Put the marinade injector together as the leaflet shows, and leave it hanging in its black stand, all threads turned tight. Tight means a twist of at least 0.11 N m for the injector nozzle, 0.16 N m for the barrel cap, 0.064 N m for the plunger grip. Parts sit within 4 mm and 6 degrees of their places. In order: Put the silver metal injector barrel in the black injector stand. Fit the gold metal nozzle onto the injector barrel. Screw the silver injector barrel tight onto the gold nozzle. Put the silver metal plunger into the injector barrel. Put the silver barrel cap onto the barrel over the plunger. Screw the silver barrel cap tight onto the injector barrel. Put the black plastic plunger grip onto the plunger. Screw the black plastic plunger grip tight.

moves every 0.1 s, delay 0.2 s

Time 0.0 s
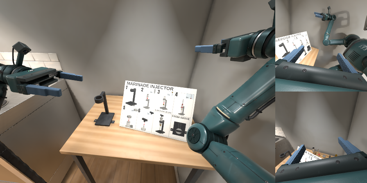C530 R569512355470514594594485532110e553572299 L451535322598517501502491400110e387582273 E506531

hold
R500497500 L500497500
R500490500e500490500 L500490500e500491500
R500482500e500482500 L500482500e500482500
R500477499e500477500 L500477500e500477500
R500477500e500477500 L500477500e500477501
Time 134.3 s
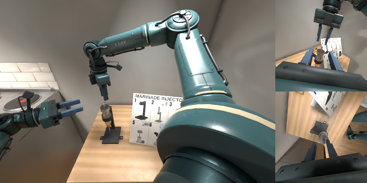C531 R461571354499600502555502417033e534501340 L439570338579509560561499420050e412583234 E451532

R525500541505496503500e521500498
R531500546506496504500e524500497
R538501549507495504500e526500497
R545503551508494503500e528502496
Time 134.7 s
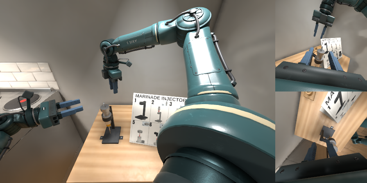C531 R470571371493599508559510420033e541500339 L439569338579509560561499420050e412583234 E451532

R551505552509494502500e529505496
R557509550509493501500e530507496
R563512547509492500500e530509495
R567517543509491498500e530512495
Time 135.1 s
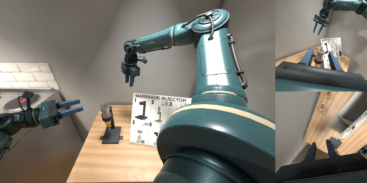C531 R491572393487597519565522427033e553501337 L439569338579509560561499420050e412583234 E451532

R570522537509491497500e529514495
R571527531508490495500e528516495
R570531525507488494500e525518496
R567535519507487493500e523519496
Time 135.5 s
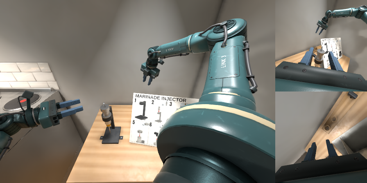C531 R524582412487594530576529442033e570509335 L439569338579509560561499420050e412583234 E451532

R563539513506487492500e521520496
R558541507505487491500
R552541502504486490500
R545541498503486490500
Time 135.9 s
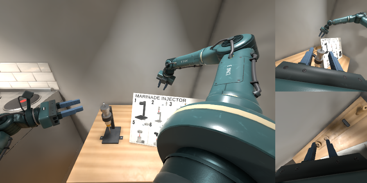C531 R548596418490593535587525458033e577516334 L439569338579509560561500420050e412583234 E451532

R539539496502486491500e511522499
R533536495501486491500e509521499
R526533494501487492500e505517501
R522528494501488492500e505514499
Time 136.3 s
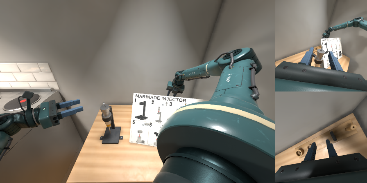C531 R568615417496593537598512481033e584527333 L439569338579509560561499420050e412583234 E451532

R517524494500490493500
R512519495500492495500
R509515496500493496500
R506509497
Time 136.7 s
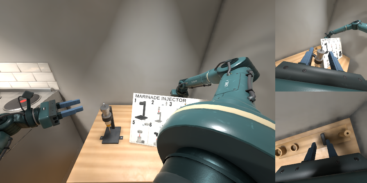C531 R575626415499593537600503496033e585532333 L439569338579509560561500420050e412583234 E451532

R502504499500498499500
hold
R500500500
hold
